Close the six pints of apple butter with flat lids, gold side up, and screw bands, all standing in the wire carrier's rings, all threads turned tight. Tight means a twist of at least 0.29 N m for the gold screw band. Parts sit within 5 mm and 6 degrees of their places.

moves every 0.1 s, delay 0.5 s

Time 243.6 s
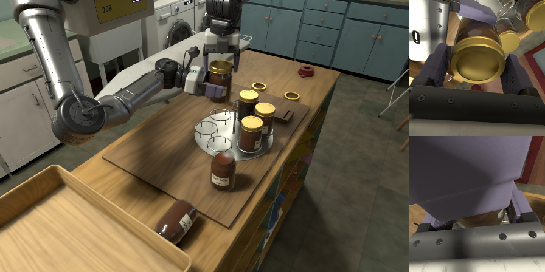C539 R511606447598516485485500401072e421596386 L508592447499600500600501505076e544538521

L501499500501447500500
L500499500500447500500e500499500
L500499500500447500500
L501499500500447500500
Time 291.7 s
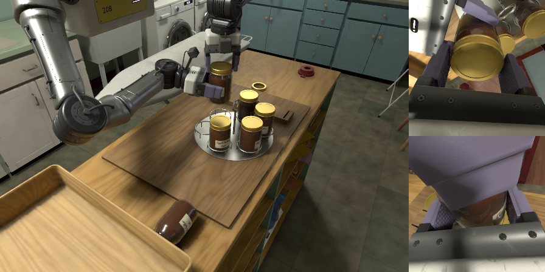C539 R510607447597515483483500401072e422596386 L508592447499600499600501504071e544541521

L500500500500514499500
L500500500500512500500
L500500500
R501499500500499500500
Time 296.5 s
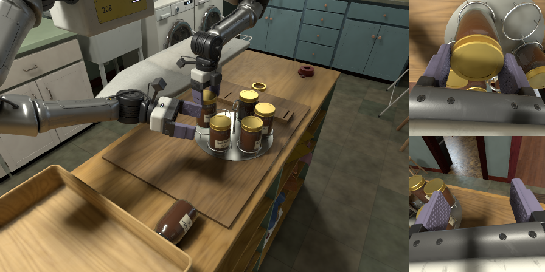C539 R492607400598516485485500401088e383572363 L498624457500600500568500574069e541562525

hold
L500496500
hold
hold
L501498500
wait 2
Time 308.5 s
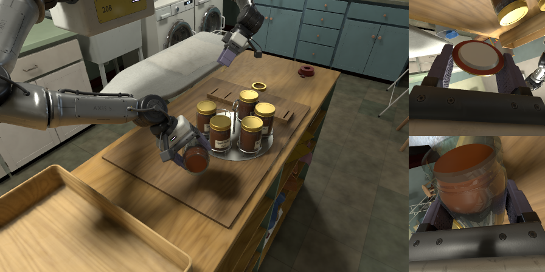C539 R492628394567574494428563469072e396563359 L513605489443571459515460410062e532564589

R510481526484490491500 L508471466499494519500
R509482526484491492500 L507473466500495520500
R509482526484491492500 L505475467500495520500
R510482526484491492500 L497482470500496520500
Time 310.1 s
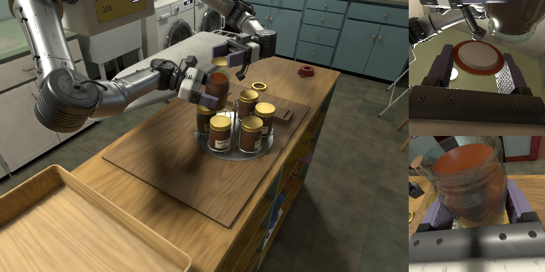C539 R508607439596525485481515403072e429576375 L507583447419500441559500419062e533584555

R500499502
R500499500500500500500
hold
hold
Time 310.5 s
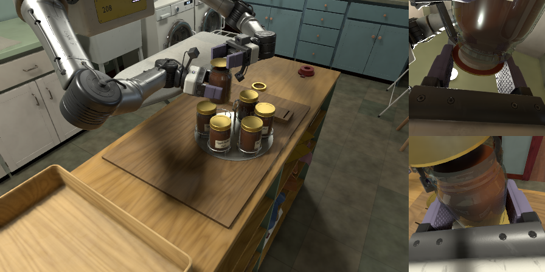C539 R511606447597517485484501401072e436578380 L507583447419500441559500419062e533584555

L501502500500500501500
L501504500
L501505500500500501500
L501506500
L501506500
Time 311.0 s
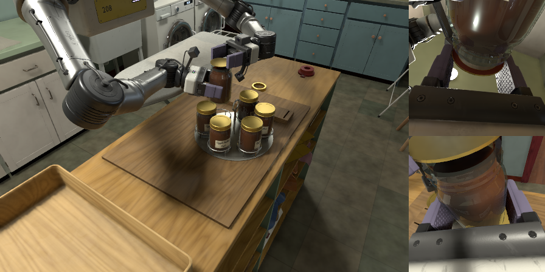C539 R510606447597516485485501401072e436578381 L507583447419500441559500419062e533584555

L500504500500500500511
L500502500
hold
hold
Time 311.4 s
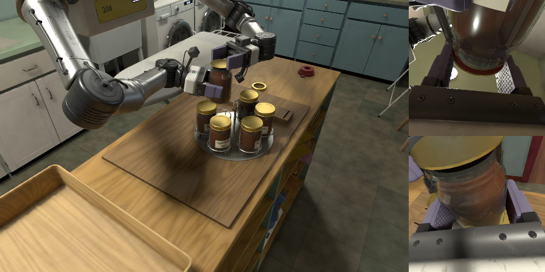C539 R510606447597516485485501401072e436578381 L507584447419499441559500419062e532585555

hold
hold
hold
hold
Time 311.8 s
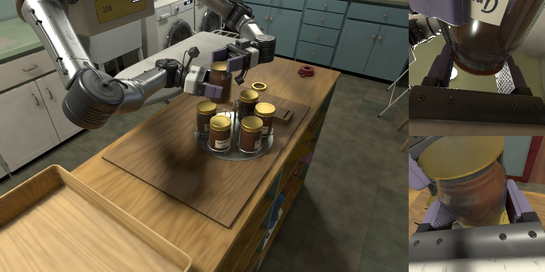C539 R510606447597516485485501401072e436578381 L507586447419499441559500419062e531586555

L503497502
L506495505501500499500
L516494512504500496500
L524495519507500492500
L531503529509500488500
L531513538511500486500
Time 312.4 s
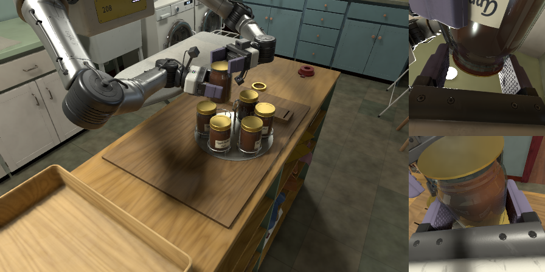C539 R510606447597516485485501401072e436578381 L507586447419499441559500419073e532586555

L527525544513500485500
L523531546513500484509
L522534546513500484500
L521535547513500484500e497480532
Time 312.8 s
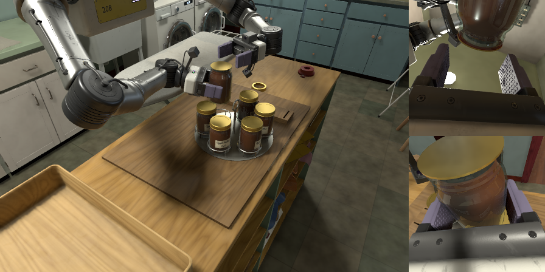C539 R511606447598516485485501401072e436578381 L516584455420512441559501419073e535578561

L521535547513500484500
L522535548513500484500
L522534547512499484500
L522534547512499484500
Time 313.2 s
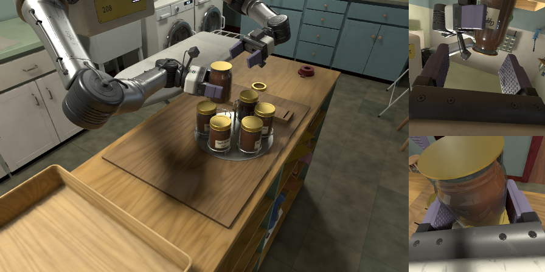C539 R510606447597516485485501401072e436578381 L525595471425536445560503420073e536571572

L522534548513500483500
L522534548513500483500
L522534548513499484500
L523534548513499484500
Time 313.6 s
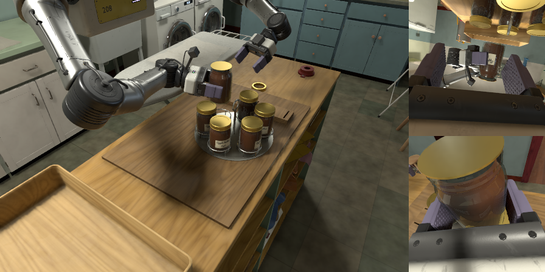C539 R510606447597516485485501401072e436578381 L535611493438564455561504421082e533563587

L523533548512499484500
L523532548512499483500e492492514
L523532549512499483500e493493512
L523531547512499484500
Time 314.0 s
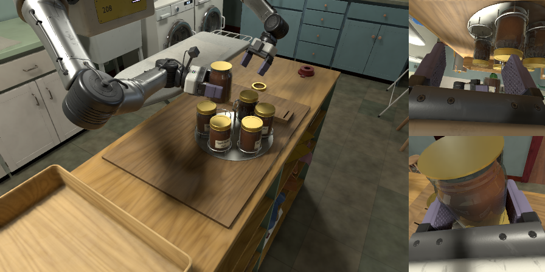C539 R510606447597516485485501401072e436578381 L544625513456584468563503422082e529559596

L520531541512499485500
L515528532511499486500
L510521519508500489500
L505514509505500492500
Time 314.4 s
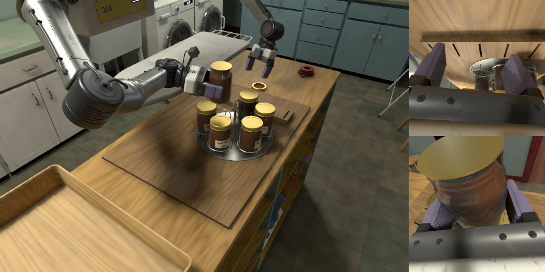C539 R510606447597516485485501401072e436578381 L554639534478596483564502424082e525556602

L502506502
hold
L501500499
hold
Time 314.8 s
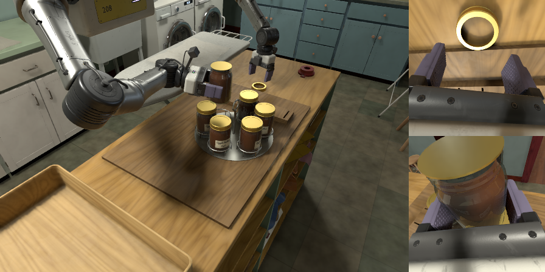C539 R510606447597516485485501401072e436578381 L560650547496600498565501424082e524558604

hold
L500503499
L501508499
L501515499
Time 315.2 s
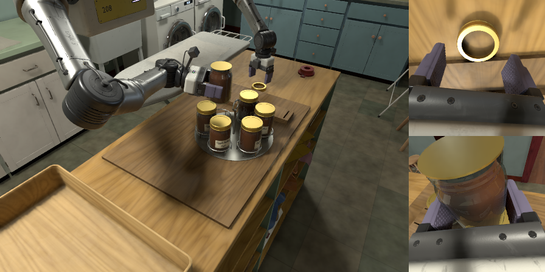C539 R510606447597516485485501401072e436578381 L560652548500600500565500424082e523558604

L500520499
L500521500
L501519499
L501512500
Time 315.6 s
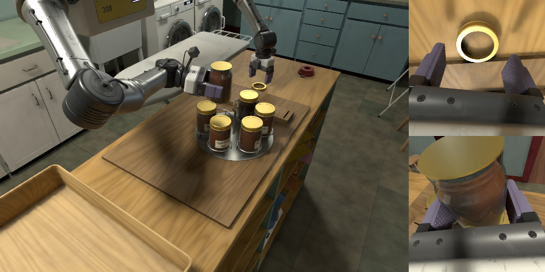C539 R510606447597516485485501401072e436578381 L561653548500600500565500424082e524559603

L500506500
L500502500
hold
hold
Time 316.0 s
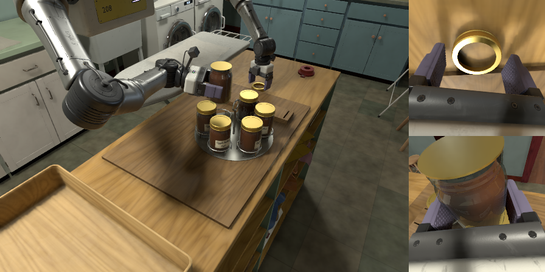C539 R510606447597516485485501401072e436578381 L561662548500600500565500424082e524564600

L501500500501500500474
hold
hold
hold
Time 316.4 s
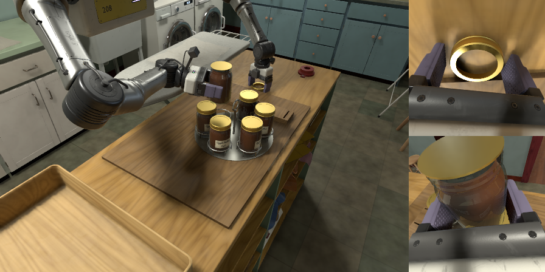C539 R510606447597516485485501401072e436578381 L561663548500600500565500424082e524565599

hold
hold
hold
hold
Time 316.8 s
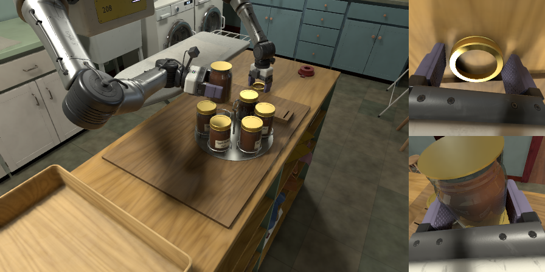C539 R510606447597516485485501401072e436578381 L561663548500600501565501424082e525565599

hold
hold
L500496500
L500491499
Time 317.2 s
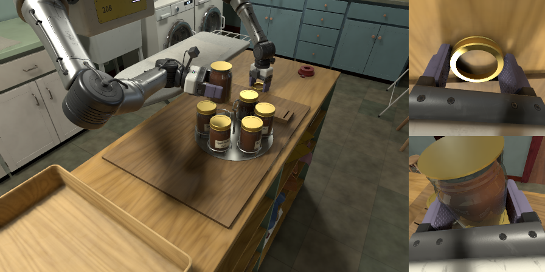C539 R510606447597516485485501401072e436578381 L561663548500600501565501424069e525565599

L499482497
L497475493
L492468484
L488464476e503486503
L483462467e505490498
L481462463e506493495
L479462460e508496491
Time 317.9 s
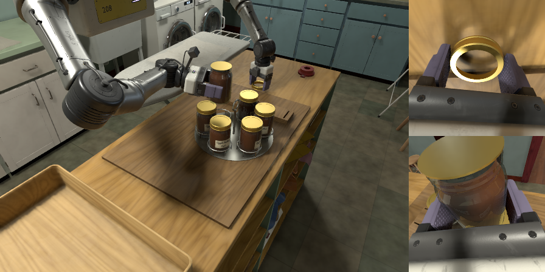C539 R510606447597516485485501401072e436578381 L560658547500600501565500424069e524562601

L479462459
L479461459
L480461459
L480462460
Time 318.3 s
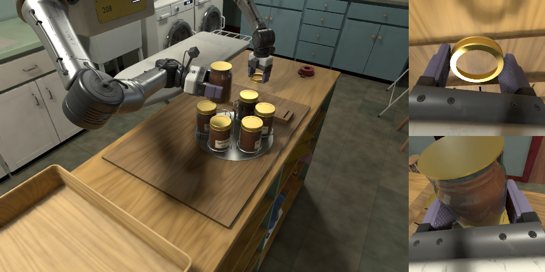C539 R511606447597516485485501401072e436578381 L555643536500600501565500424069e526558601

L480462460
L479461460
L479461460499500500500e517496465
L479462460
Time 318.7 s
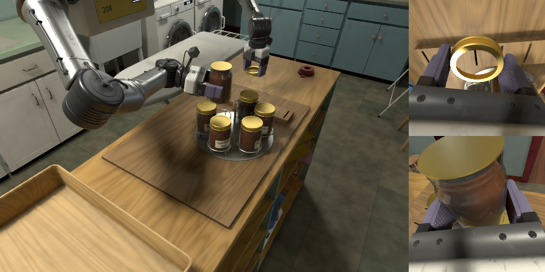C539 R510606447597516485485501401072e436578381 L547629521500600501565500424069e529557597

L480462460
L479461460
L479461460
L479464459
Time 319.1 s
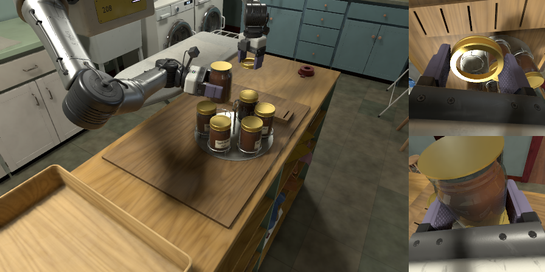C539 R510606447597516485485501401072e436578381 L537611503500600501565500424069e537557582

L479468457
L477476455
L475485453e501494443
L474494452e497496444
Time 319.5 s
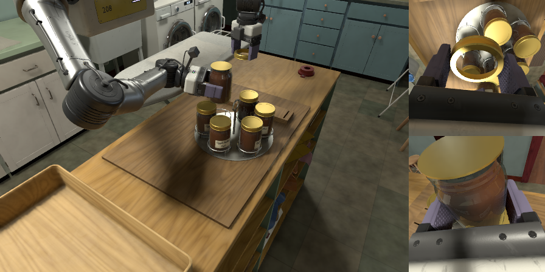C539 R510606447597516485485501401072e436578381 L529595486500600500565500424069e543555564

L476499453
L480504461
L485506471
L492507484
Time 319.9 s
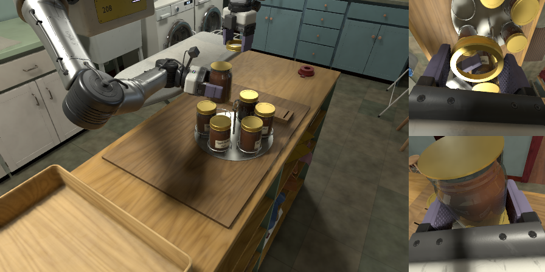C539 R511606447597516485485501401072e436578381 L519583468500600500566500424069e545553541

L497505494
L500503499
hold
hold
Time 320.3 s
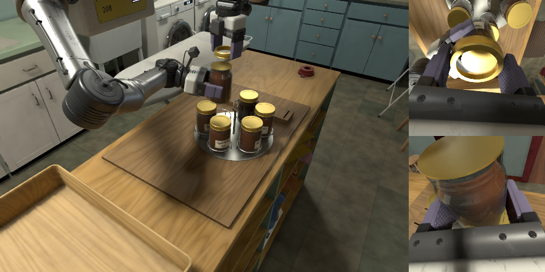C539 R510606447597516485485501401072e436578381 L510583451500600500566500424069e542553522

hold
L501503500
L500506500501500500500
L500509500
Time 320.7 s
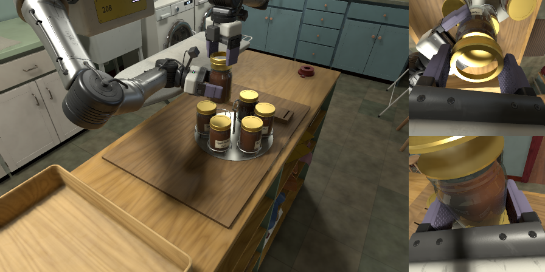C539 R510606447597516485485501401072e436578381 L509585448500600500566500424069e542554521

L500510500
L500511500
L500510500
L500507500
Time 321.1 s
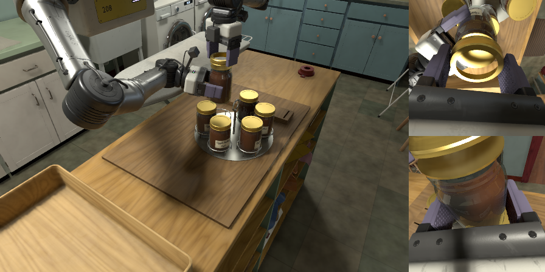C539 R510606447597516485485501401072e436578381 L509586448500600500566500424069e542555521

L501505500
hold
hold
hold
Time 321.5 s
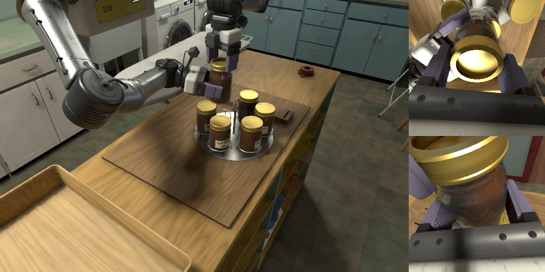C539 R510606447597516485485501401072e436578381 L508590448500600501565501424069e541557521

L500503500500516500500
L500503500500534500500
L500503500500547500500
R500497500499500499500 L500503500500553501500e502492500
L500503500500556501500
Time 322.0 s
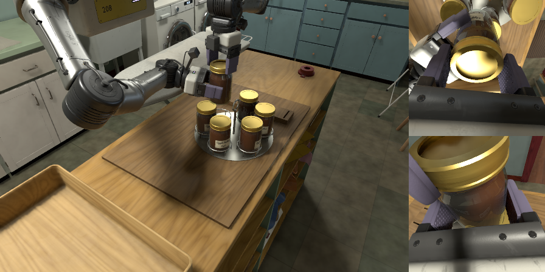C539 R511607447597517485485500401072e436578381 L509591448500600501565501424069e541557521

L500503500500556501500
L500503500501556500500
L500503500501556500500
L500503500501557500500
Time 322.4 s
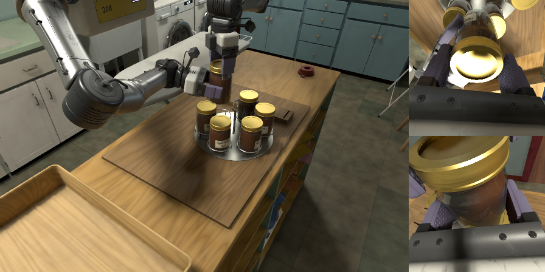C539 R510607447597517485484501401072e436579381 L509591448500600501522501402069e542555521

L500503500501557501500e501493499
L500503500501557501500
L500503500500556500500
L500503501500556500500
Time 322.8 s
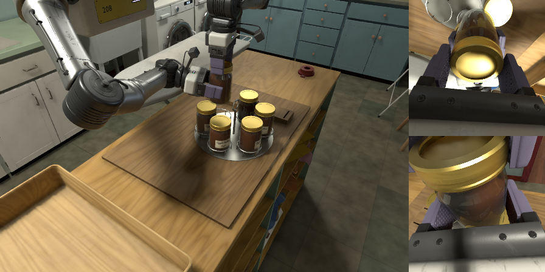C539 R510607447597516485484501401072e436579381 L508591447500600500446500416069e542552521

L500503501500557500500
L500503501501557500500e501492499
R500497500 L500503501501556500500
L500503501501556500500
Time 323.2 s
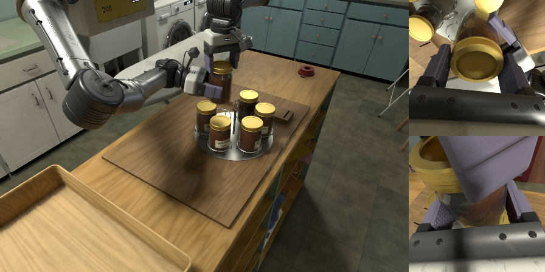C539 R510607447597517485484501401072e436578381 L508591447500600501402500480069e543550521

L500503501501557501500
L500503501501557501500
L501503501501557500500
L501503501501556500500
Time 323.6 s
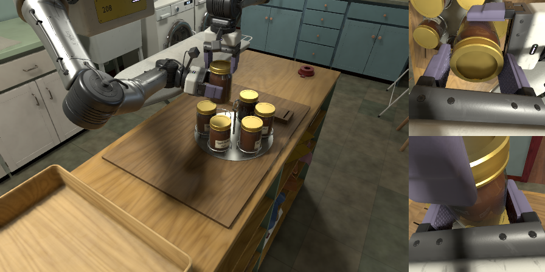C539 R510607447597517485484500401072e436578381 L508592447500600500417500556069e543547521

L501503501501556500500e501494500
L501503501501557500500
L501503501501557500500
L501503501501557500500
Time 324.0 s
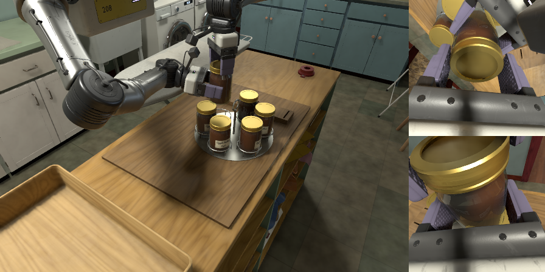C539 R511607447597517485484501401072e436578381 L508592447499600500482500598069e543546521

L501503501501556500500
L501503501501556500500e500493498
L501503500501555499500
L501503500501548499500
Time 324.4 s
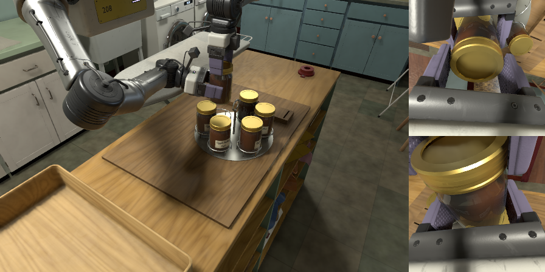C539 R511607447597517485484501401072e436579381 L508592448499600500558501581069e544544522

L501503500501537499510
L501503500500522500507
L501502500
hold
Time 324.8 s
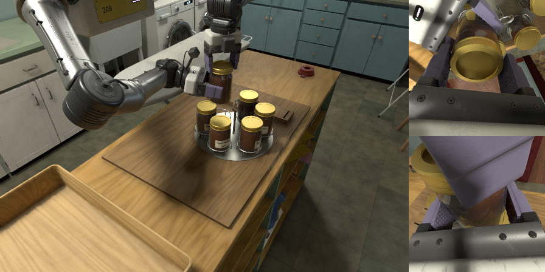C539 R511607447597516485484501401072e436579381 L508592448499600500599501515069e544541521

hold
hold
L500500500500497499500
L500500500501483499500
